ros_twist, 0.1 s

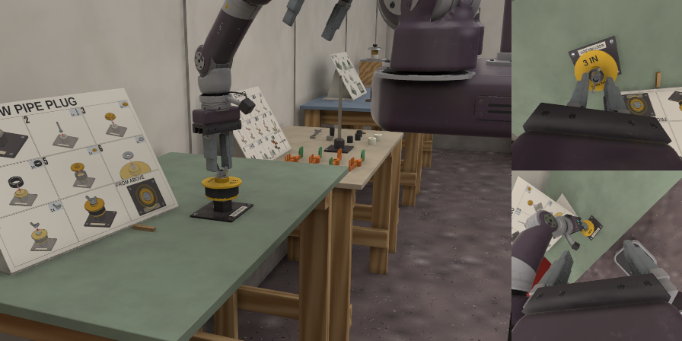R 333 -169 397, 43 3 -90, -57 -76 -30, 94. L 506 -79 109, -3 0 -100, 46 89 -1, 30. Base. Camera -20 970 395, 37 -89 -25, -92 -38 -1

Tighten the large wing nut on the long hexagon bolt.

right_twist: {linear: {x: 0.000, y: 0.000, z: 0.000}, angular: {x: 0.00, y: 0.00, z: 0.00}}
right_gripper: {position: 0.094}
left_twist: {linear: {x: 0.001, y: -0.001, z: 0.009}, angular: {x: 0.00, y: 0.00, z: 0.00}}
left_gripper: {position: 0.030}
cmd_vel: {linear: {x: 0.000, y: 0.000}, angular: {z: 0.00}}
